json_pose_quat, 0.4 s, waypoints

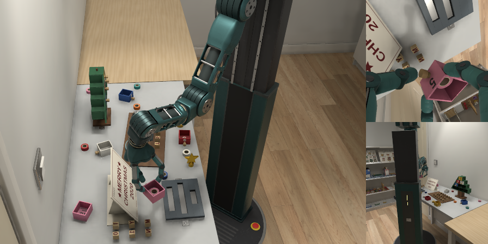R 512 -29 194, 9 33 -94, 23 91 34, 45, tips 0 -23 149, 30 18 152, -30 17 152. Base. Camera 1218 556 1228, -64 -41 -64, -57 82 4
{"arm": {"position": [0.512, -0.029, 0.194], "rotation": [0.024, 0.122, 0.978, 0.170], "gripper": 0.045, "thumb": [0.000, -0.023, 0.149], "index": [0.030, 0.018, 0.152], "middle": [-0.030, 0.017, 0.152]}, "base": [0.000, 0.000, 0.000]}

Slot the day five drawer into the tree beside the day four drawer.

{"arm": {"position": [0.405, -0.150, 0.159], "rotation": [0.059, 0.321, 0.932, 0.158], "gripper": 0.030, "index": [0.016, 0.010, 0.147], "middle": [-0.016, 0.009, 0.147]}}
